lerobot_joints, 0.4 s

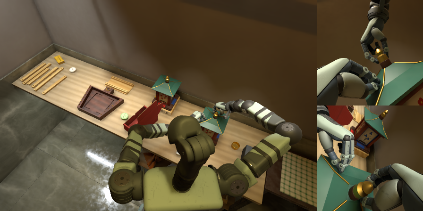R joints 137 57 26 99 26 -14 -71, 535 -330 235, -3 3 -100, 89 45 -1, 12, tips 7 26 103, 19 53 104, 5 50 102, -9 34 51. L joints 75 -4 60 64 -30 9 -71, 528 -256 192, 16 -78 -61, -54 44 -71, 0, tips 14 -38 104, 21 -43 105, 5 -38 105, -8 -35 51. Torso joints 827. Base. Camera -133 113 1204, 61 -6 -79, -6 -100 3
{"right_j1.pos": 136.9, "right_j2.pos": 56.6, "right_j3.pos": 25.6, "right_j4.pos": 98.8, "right_j5.pos": 26.4, "right_j6.pos": -14.0, "right_j7.pos": -71.4, "right_grip.pos": 15, "right_thumb_x.pos": 6.9, "right_thumb_y.pos": 26.5, "right_thumb_z.pos": 102.5, "right_index_x.pos": 19.4, "right_index_y.pos": 52.6, "right_index_z.pos": 104.3, "right_middle_x.pos": 5.2, "right_middle_y.pos": 49.7, "right_middle_z.pos": 102.3, "right_ring_x.pos": -8.6, "right_ring_y.pos": 34.1, "right_ring_z.pos": 51.4, "left_j1.pos": 75.0, "left_j2.pos": -3.7, "left_j3.pos": 59.8, "left_j4.pos": 64.4, "left_j5.pos": -29.7, "left_j6.pos": 9.0, "left_j7.pos": -70.6, "left_grip.pos": 0, "left_thumb_x.pos": 13.9, "left_thumb_y.pos": -37.8, "left_thumb_z.pos": 103.7, "left_index_x.pos": 20.7, "left_index_y.pos": -43.3, "left_index_z.pos": 105.4, "left_middle_x.pos": 5.2, "left_middle_y.pos": -38.3, "left_middle_z.pos": 104.7, "left_ring_x.pos": -8.2, "left_ring_y.pos": -34.8, "left_ring_z.pos": 51.1, "t1.pos": 827.0, "forward.pos": 0.0, "left.pos": 0.0, "turn_left.pos": 0.0}

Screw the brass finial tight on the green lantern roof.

{"right_j1.pos": 134.7, "right_j2.pos": 44.7, "right_j3.pos": 31.8, "right_j4.pos": 107.5, "right_j5.pos": 49.6, "right_j6.pos": 11.9, "right_j7.pos": -13.5, "right_grip.pos": 7, "right_thumb_x.pos": 11.7, "right_thumb_y.pos": 30.3, "right_thumb_z.pos": 102.3, "right_index_x.pos": 19.3, "right_index_y.pos": 50.0, "right_index_z.pos": 103.6, "right_middle_x.pos": 5.2, "right_middle_y.pos": 50.6, "right_middle_z.pos": 103.3, "right_ring_x.pos": -8.6, "right_ring_y.pos": 34.1, "right_ring_z.pos": 50.0, "left_j1.pos": 74.5, "left_j2.pos": -4.3, "left_j3.pos": 59.8, "left_j4.pos": 63.3, "left_j5.pos": -29.3, "left_j6.pos": 8.3, "left_j7.pos": -70.3, "left_grip.pos": 0, "left_thumb_x.pos": 13.7, "left_thumb_y.pos": -42.8, "left_thumb_z.pos": 101.8, "left_index_x.pos": 18.6, "left_index_y.pos": -39.9, "left_index_z.pos": 104.5, "left_middle_x.pos": 4.7, "left_middle_y.pos": -34.8, "left_middle_z.pos": 103.4, "left_ring_x.pos": -8.2, "left_ring_y.pos": -34.8, "left_ring_z.pos": 51.2, "t1.pos": 826.7, "forward.pos": 0.0, "left.pos": 0.1, "turn_left.pos": 0.0}
